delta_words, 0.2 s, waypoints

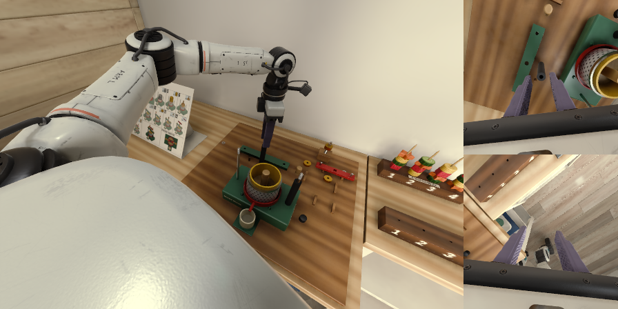R 496 345 9, 0 100 0, 24 0 -97, 60. L 124 399 474, 0 100 0, -2 0 -100, 37. Base. Head 46 45. Camera 550, 0 71 71, 100 0 0

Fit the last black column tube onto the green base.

R right 0 L down 13 near 1 tipaway 0 B500500500 E500499
